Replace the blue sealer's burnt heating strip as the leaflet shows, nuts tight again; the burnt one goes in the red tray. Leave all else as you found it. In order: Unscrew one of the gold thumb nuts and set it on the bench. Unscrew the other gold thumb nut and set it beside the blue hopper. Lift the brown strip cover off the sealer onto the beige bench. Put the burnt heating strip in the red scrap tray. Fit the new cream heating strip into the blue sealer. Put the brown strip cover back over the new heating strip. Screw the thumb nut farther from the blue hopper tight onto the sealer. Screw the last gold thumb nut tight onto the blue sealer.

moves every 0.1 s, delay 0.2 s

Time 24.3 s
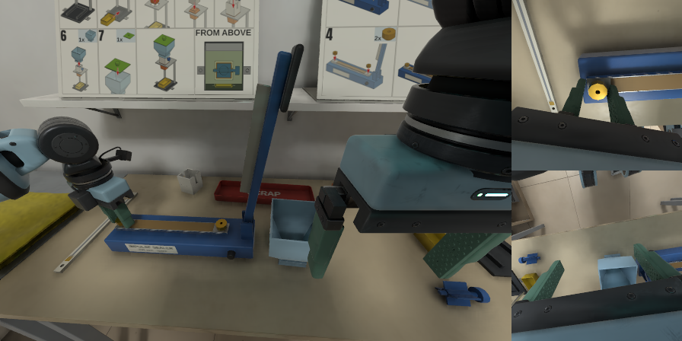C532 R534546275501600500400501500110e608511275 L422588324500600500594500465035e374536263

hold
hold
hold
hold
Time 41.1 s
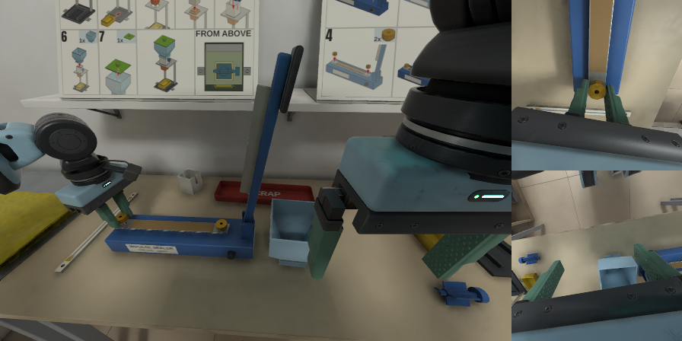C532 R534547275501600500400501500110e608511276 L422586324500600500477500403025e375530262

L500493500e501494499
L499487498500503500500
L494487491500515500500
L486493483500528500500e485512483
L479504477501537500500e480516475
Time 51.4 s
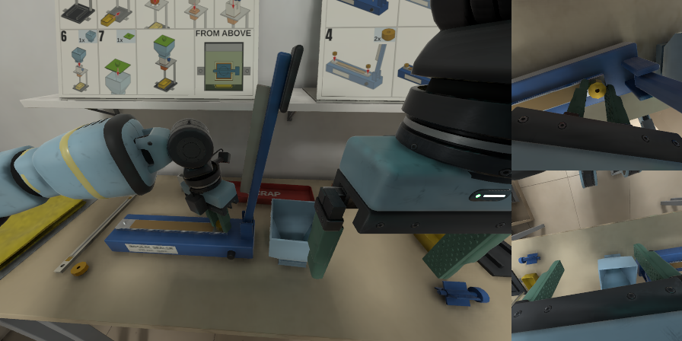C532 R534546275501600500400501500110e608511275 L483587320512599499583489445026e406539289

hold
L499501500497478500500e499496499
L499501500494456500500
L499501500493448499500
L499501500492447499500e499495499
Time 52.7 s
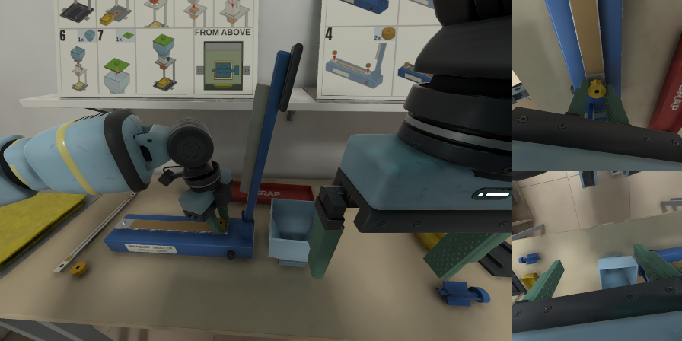C532 R534546275501600500400501500110e608511275 L483587320512599499532497595025e406534288

L498500500492448500500
L498500499491447500500
L499500499491447500500e502493499
L499499499491447499500
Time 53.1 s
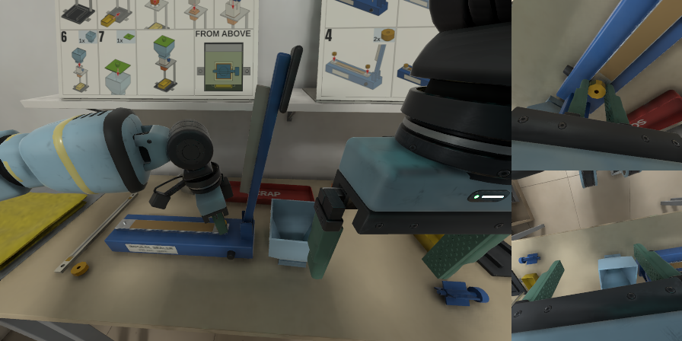C532 R534547275501600500400501500110e608511276 L483588320512599501464503593025e406531288

L499499500491447499500e502493499
L499499500492448498500
L499499500493448498500e499491497
L499499500493447498500
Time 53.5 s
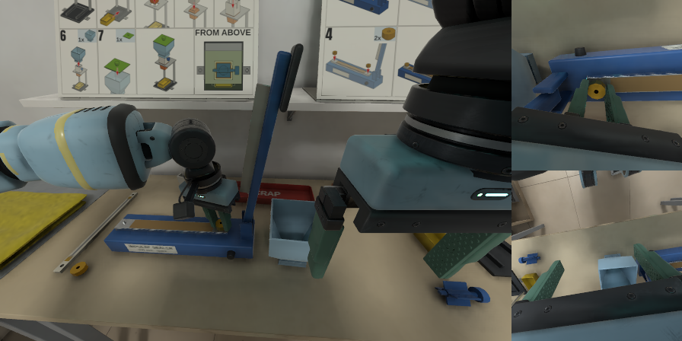C532 R534546275501600500400501500110e608511275 L483587320511599500405510529026e407527287

L499499500493447498500
L499499500493451498500e500494498
L499499500496469499500
L499499500499492499510
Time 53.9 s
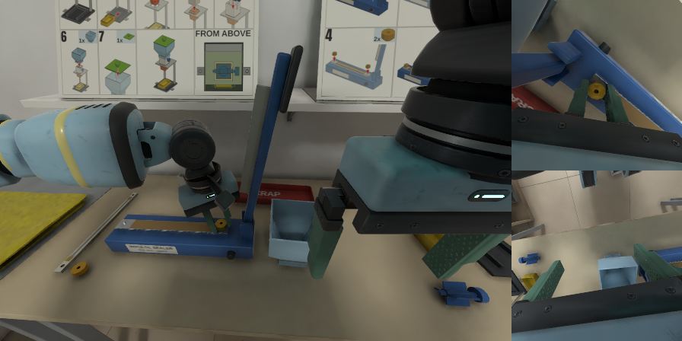C532 R534547275501600500400501500110e608511275 L483588320511599500412510453026e408525287

L499499500503520500500
L499499500505541500500e498506501
L500500500506550500500
L500500500507552500500e498506501
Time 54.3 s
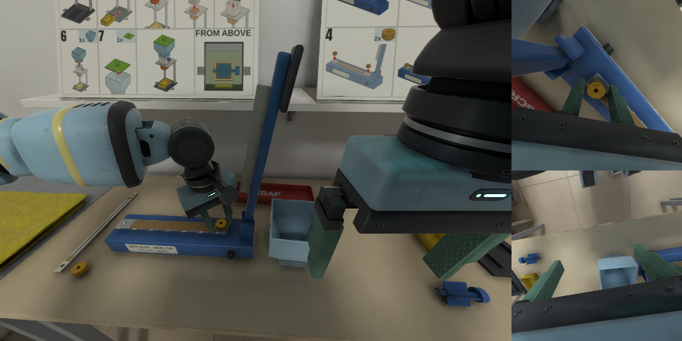C532 R534546275501600500400501500110e608511275 L483587320512599500414510449036e407524286

L500501500507552500500
L500500500507552500500
L500501500506551501500e499509502
L500500500507551500500
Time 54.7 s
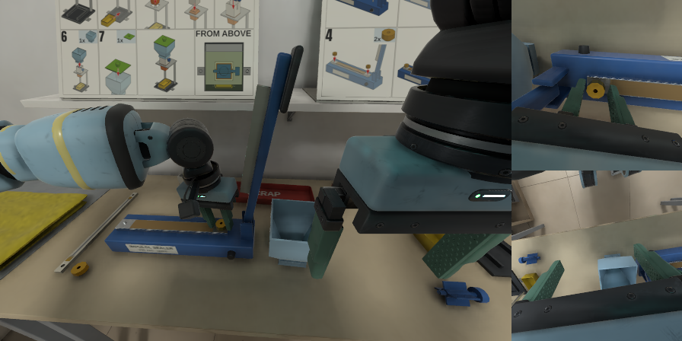C532 R534546275501600500400501500110e608511275 L483587320512599500404512525036e407527287

L501500500507552500500e500506502
L500500500507552501500
L500499500507552501500e500504501
L500500500506552500500
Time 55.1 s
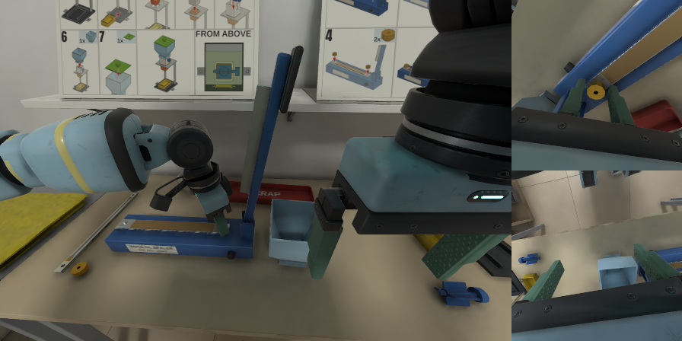C532 R534547275501600500400501500110e608511276 L483588320512599500451506587036e406531288

L500500500506551500500e500505501
L500500500507551500500
L500501499507552500500
L500501500507552500500e501503501
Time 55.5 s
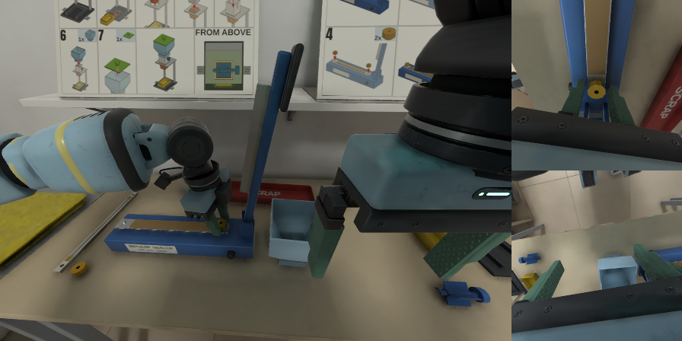C532 R534546275501600500400501500110e608511275 L483587320512599499537496593036e406533288

L500500500507551500500
L500499500507551500500
L500501500507552501500e500506501
L499500500507552501500
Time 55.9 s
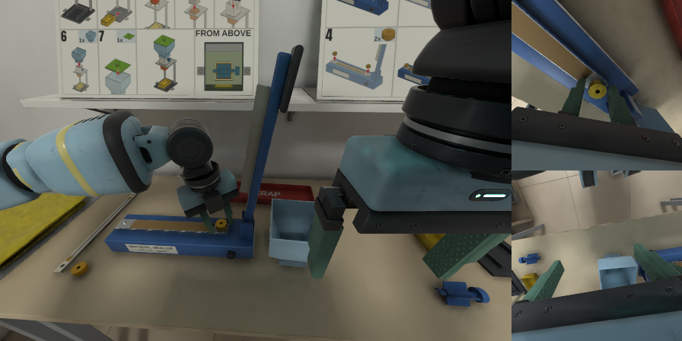C532 R534546275501600500400501500110e608511275 L483587320512599500592489538036e406536289

L500500500506552500500e501504501
L500500500506548500500
L500500500504529500500
L500500500501510500500
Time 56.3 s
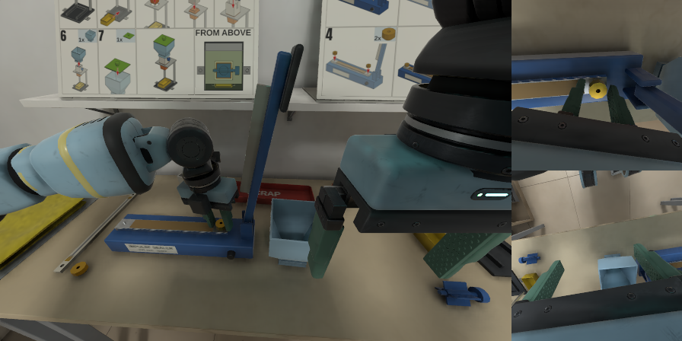C532 R534546275501600500400501500110e608511275 L483587320512599499591489461036e406538289

hold
L500500500500500500464
hold
hold
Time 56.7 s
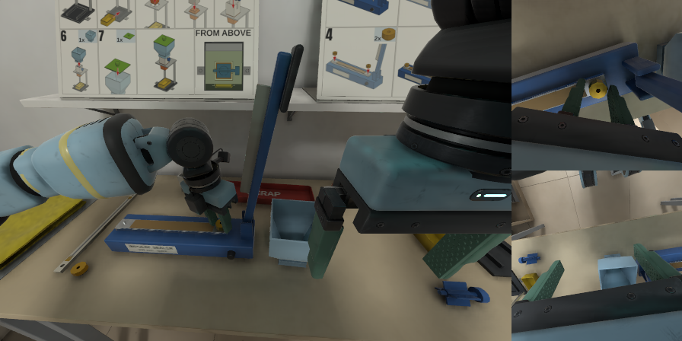C532 R534546275501600500400501500110e608511275 L483587320512599499583490445036e406539289

hold
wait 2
L499501500497478500500e499496499
L499500500494456500500
L499500500493448499500
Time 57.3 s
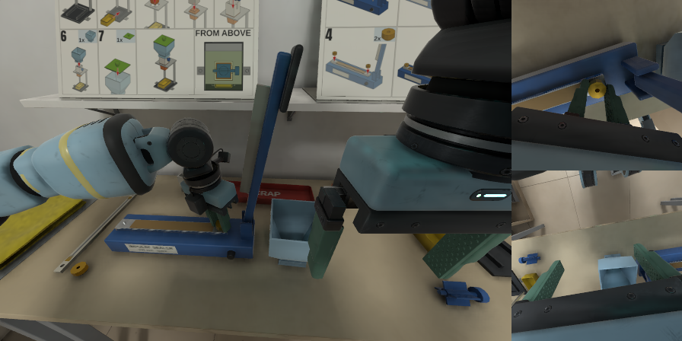C532 R534546275501600500400501500110e608511275 L483587320512599499585490449026e406539289

L499500500493447499500e499496499
L499500501493447499500
L499500501493447499500e500493499
L499500501493447499500
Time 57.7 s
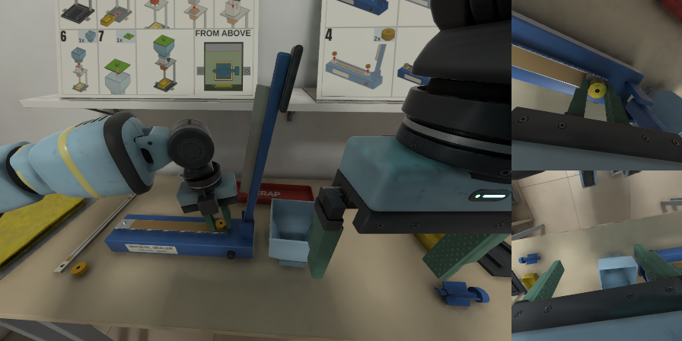C532 R534546275501600500400501500110e608511275 L483587320511599500596489524026e406537289

L498500500493447499500
L498500500493448500500e498494498
L498500500493448500500
L498500500493447500500e499492498
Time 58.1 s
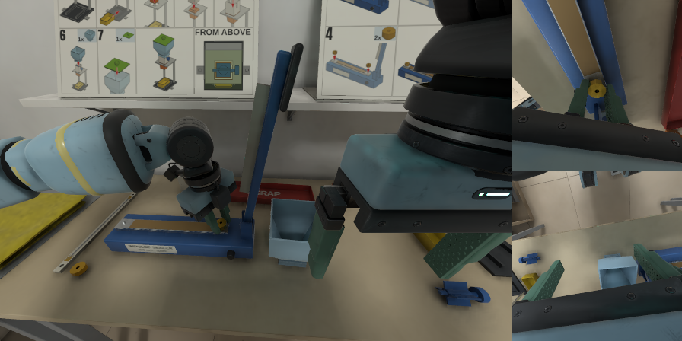C532 R534546275501600500400501500110e608511275 L483587320512599499550494586025e406535288

L498500500493447500500
L498500500492447501500
Re499500500 L498500499491447500500e502492499
L498500499491447499500
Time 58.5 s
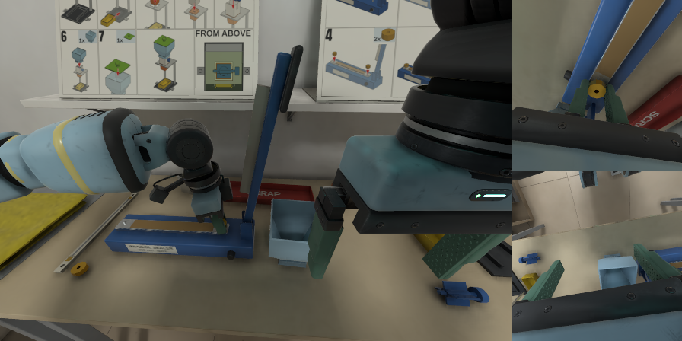C532 R534546275501600500400501500110e608511275 L483587320513599501483501599025e406532288

L499500499491447499500
L499499499491448499500e502493499
L499499499492448498500
L499499500492447498500e499491497
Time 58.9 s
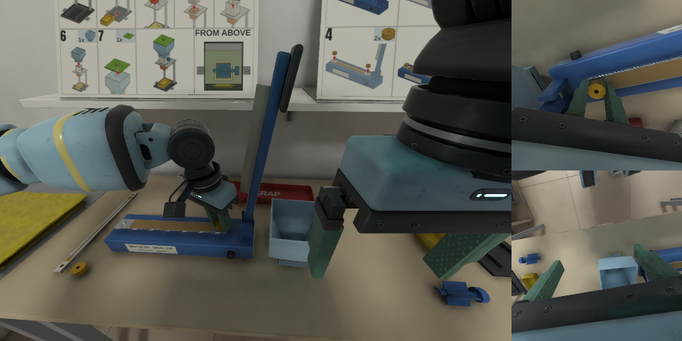C532 R534546275501600500400501500110e608511275 L483587320511599501413509548026e407529288

L499499500492447498500
L499499500493447498500
L499499500494451499500e500491497
L499499500496469499500
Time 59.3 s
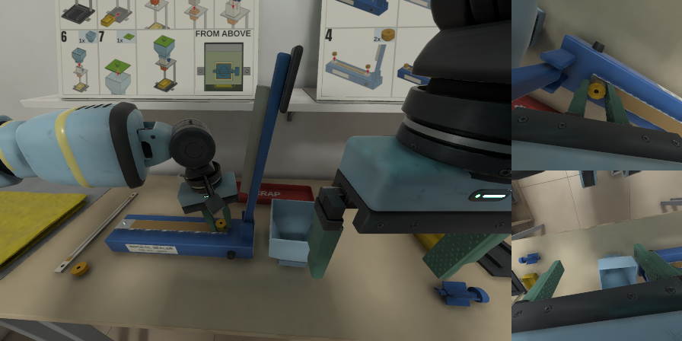C532 R534546275501600500400501500110e608511275 L483587320511599500405511470026e408525287

L499499500499492499510
L499499500502520500500
L499499500505541500500
L500500500507550500500e496509501
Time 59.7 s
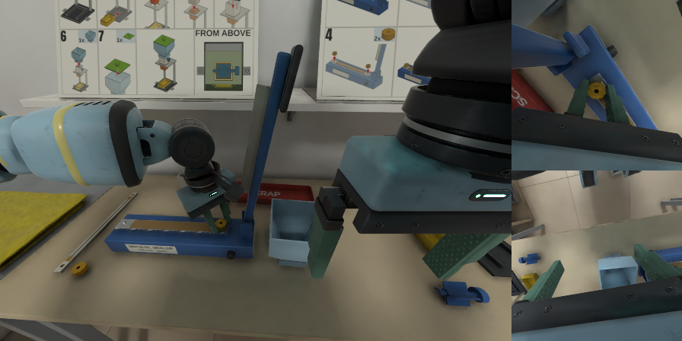C532 R534546275501600500400501500110e608511275 L483587320512599499419509443034e408523286

L500501499507552500500
L500500500507552500500e499505501
L500500500506551500500
L500500500506551500500
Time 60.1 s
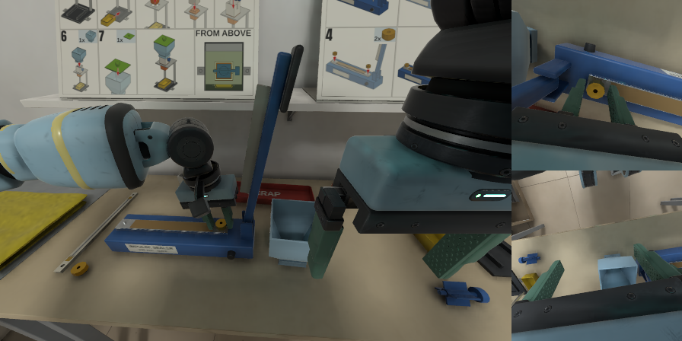C532 R534546275501600500400501500110e608511275 L483587320512599500402512515036e407527287

L500501500507552500500e500508502
L500500500507552500500
L500500500507552501500e500505501
L500500500507551501500
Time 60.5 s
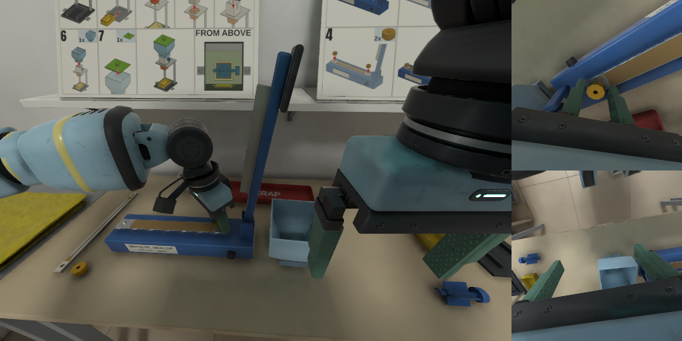C532 R534546275501600500400501500110e608511275 L483587320512599500443508582036e406530288

L500500500507551500500
L500500500506552500500e500505501
L500501500506552501500
L500500500507552500500
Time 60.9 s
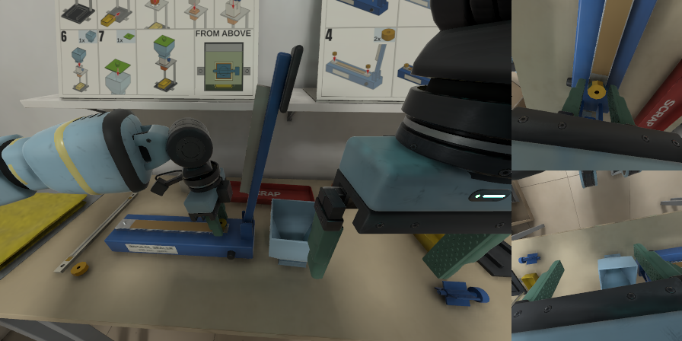C532 R534546275501600500400501500110e608511275 L483587320512599500508499600036e406534288

L500500500507552500500e498505500
L500500500507551500500
L501500500507551500500e499503500
L500500500507552500500
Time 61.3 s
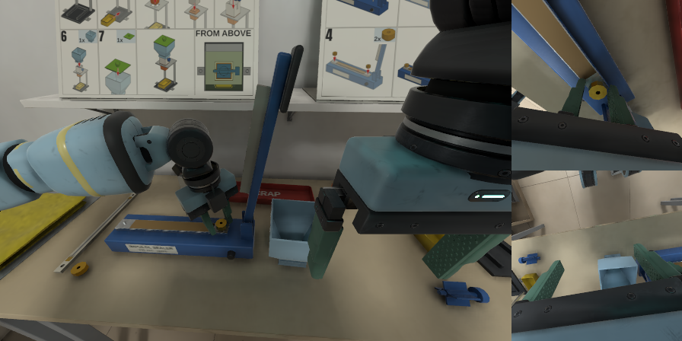C532 R534547275501600500400501500110e608511275 L483587320512599499577491563036e406536289

L499500500507552500500
L500500500506551500500e501504501
L500500500506548501500
L500500500504530500500
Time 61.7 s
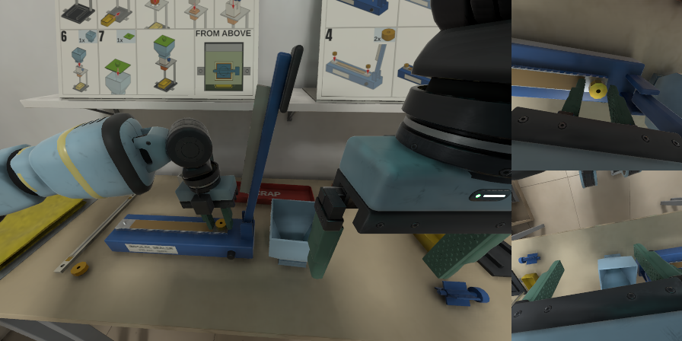C532 R534546275501600500400501500110e608511275 L483587320512599500599488489036e406538289

L500500499501510500500
L500500500
L501500500500500500464
hold
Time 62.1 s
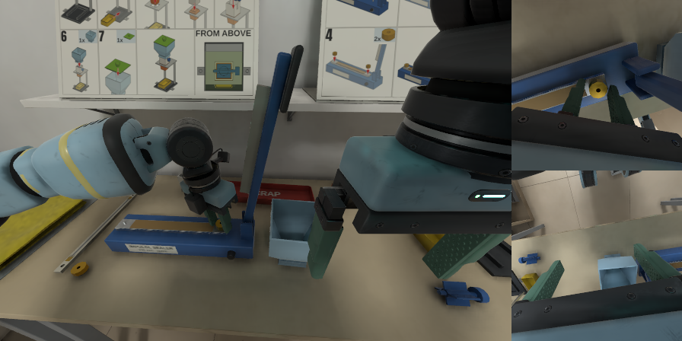C532 R534546275501600500400501500110e608511275 L483587320512599499583490445036e406539289

hold
hold
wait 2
L499501500497478500500e499495499
L499501500495456500500
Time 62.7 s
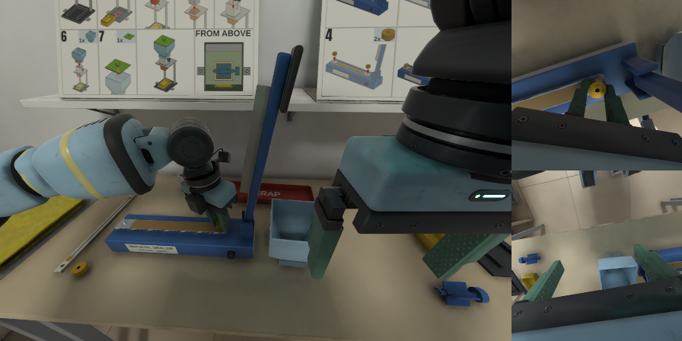C532 R534546275501600500400501500110e608511275 L483587320512599499583490445026e406539289

L499501501493448499500
L499500501492447499500e499496499
L499500501492447499500
L499500501493448499500
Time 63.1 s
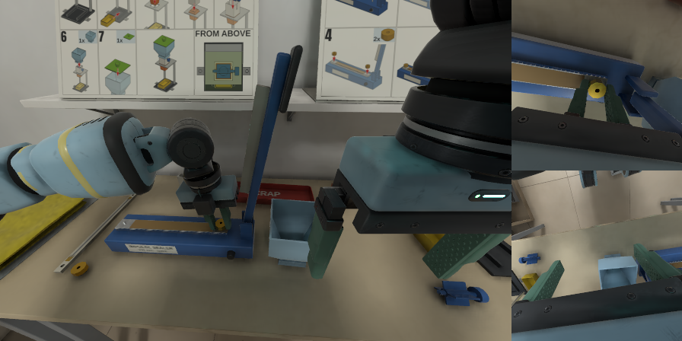C532 R534546275501600500400501500110e608511276 L483587320511599500599489494026e406538289

L499500501494448499500e498493498
L498500501494447500500
L498500500493447500500
L498500500493447500500e498494498
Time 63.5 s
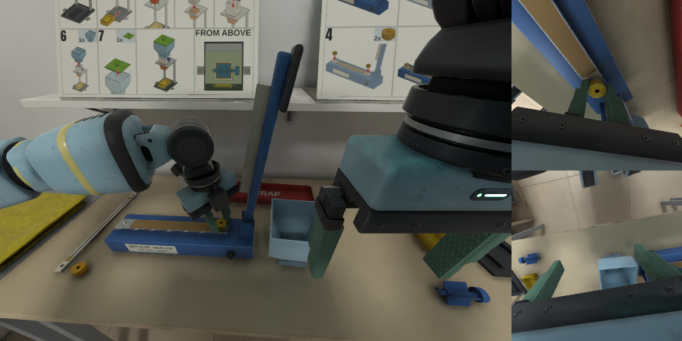C532 R534546275501600500400501500110e608511275 L483587320512599499566492575026e406535289

L498500500493448500500
L498500500493448500500
L498500500492447500500e500492499
L498500499491447500500
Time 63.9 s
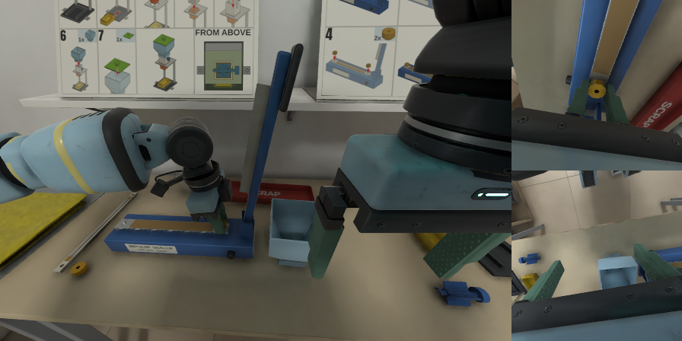C532 R534546275501600500400501500110e608511275 L483587320513599500503500600025e406533288

L498500499491447500500
L499500499491448499500e502493499
L499499499491448499500
L499499499491447498500e499494498
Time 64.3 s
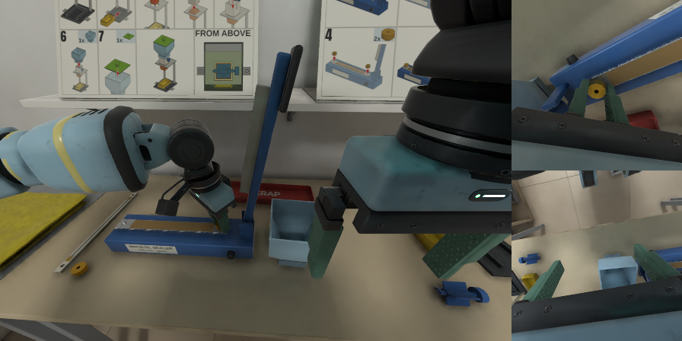C532 R534546275501600500400501500110e608511275 L483587320511599501424508564026e406530288

L499499499492447498500
L499499500493448498500e500490497
L499499500493448498500
L499499500493451499500
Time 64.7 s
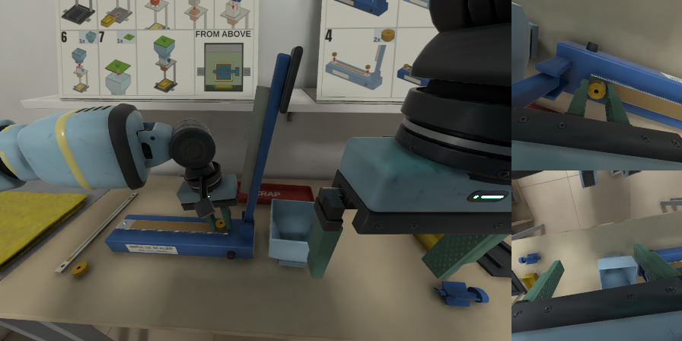C532 R534547275501600500400501500110e608511275 L483587320511599500401511490026e407527287

L499499500496469499500
L499499500499492499510
L499499500503520500500e497501499
L499499500506542500500
